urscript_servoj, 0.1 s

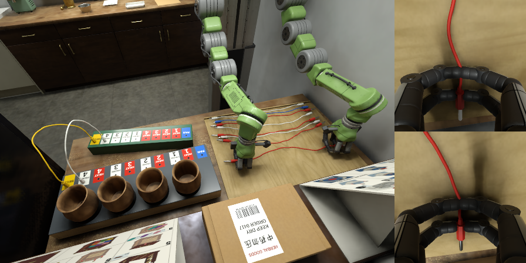R joints 0 35 28 36 42 -123 53, 652 -198 867, 0 -1 -100, 98 -18 0, 0, tips 18 -5 128, 18 4 129, -18 11 128, -18 -11 128. L joints 0 43 16 41 42 -122 30, 666 201 867, 0 0 -100, -98 20 0, 0, tips 18 5 128, 18 -4 129, -18 -11 128, -18 10 127. Torso joints 706. Base. Camera 1037 -430 1544, -66 10 -75, 19 98 -4
servoj([-0.0021, 0.6030, 0.4908, 0.6357, 0.7361, -2.1414, 0.9209]) # right
rq_move(255) # right
set_thumb([0.018, -0.005, 0.128]) # right
set_index([0.018, 0.004, 0.129]) # right
set_middle([-0.018, 0.011, 0.128]) # right
set_ring([-0.018, -0.011, 0.128]) # right
servoj([0.0065, 0.7418, 0.2706, 0.7134, 0.7393, -2.1360, 0.5287]) # left
rq_move(255) # left
set_thumb([0.018, 0.005, 0.128]) # left
set_index([0.018, -0.004, 0.129]) # left
set_middle([-0.018, -0.011, 0.128]) # left
set_ring([-0.018, 0.010, 0.127]) # left
set_torso([0.706])
set_base([0.000, 0.000, 0.0000])

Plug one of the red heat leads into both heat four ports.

servoj([-0.0023, 0.5982, 0.5445, 0.6258, 0.7727, -2.2032, 0.9575]) # right
set_thumb([0.018, 0.017, 0.109]) # right
set_index([0.018, -0.028, 0.098]) # right
set_middle([-0.018, -0.021, 0.100]) # right
set_ring([-0.018, 0.021, 0.101]) # right
servoj([0.0060, 0.7263, 0.3303, 0.7187, 0.7853, -2.2131, 0.5767]) # left
set_thumb([0.018, -0.017, 0.109]) # left
set_index([0.018, 0.029, 0.096]) # left
set_middle([-0.018, 0.022, 0.100]) # left
set_ring([-0.018, -0.021, 0.101]) # left
set_base([0.000, 0.000, 0.0002])
